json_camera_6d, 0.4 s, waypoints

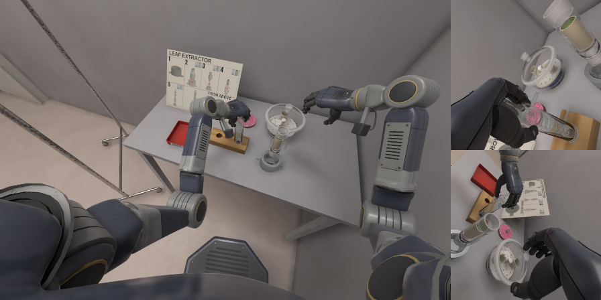R 312 -117 576, 11 27 96, -77 -58 25, 60, tips 15 9 125, 21 85 125, 4 84 126, -12 85 121, -28 87 109. L 62 -121 723, 12 26 96, -86 52 -4, 34, tips 15 -20 124, 21 -70 125, 4 -69 125, -12 -64 121, -28 -66 109. Base. Camera 705, 0 -56 -83
{"right": {"position": [0.312, -0.117, 0.576], "rotation": [-0.627, 0.766, -0.142, -0.771, -0.584, 0.252], "gripper": 0.060, "thumb": [0.015, 0.009, 0.125], "index": [0.021, 0.085, 0.125], "middle": [0.004, 0.084, 0.126], "ring": [-0.012, 0.085, 0.121], "little": [-0.028, 0.087, 0.109]}, "left": {"position": [0.062, -0.121, 0.723], "rotation": [0.503, 0.815, -0.287, -0.856, 0.515, -0.039], "gripper": 0.034, "thumb": [0.015, -0.020, 0.124], "index": [0.021, -0.070, 0.125], "middle": [0.004, -0.069, 0.125], "ring": [-0.012, -0.064, 0.121], "little": [-0.028, -0.066, 0.109]}, "base": [0.000, 0.000, 0.000]}

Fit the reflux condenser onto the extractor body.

{"right": {"position": [0.334, -0.120, 0.580], "rotation": [-0.636, 0.760, -0.131, -0.763, -0.594, 0.254], "gripper": 0.060, "thumb": [0.015, 0.009, 0.125], "index": [0.021, 0.085, 0.126], "middle": [0.004, 0.084, 0.126], "ring": [-0.012, 0.085, 0.121], "little": [-0.028, 0.087, 0.109]}, "left": {"position": [0.062, -0.132, 0.707], "rotation": [0.503, 0.818, -0.280, -0.857, 0.515, -0.035], "gripper": 0.019, "thumb": [0.017, -0.040, 0.120], "index": [0.021, -0.059, 0.123], "middle": [0.004, -0.061, 0.123], "ring": [-0.012, -0.063, 0.121], "little": [-0.028, -0.065, 0.109]}, "base": [0.000, 0.000, 0.000]}
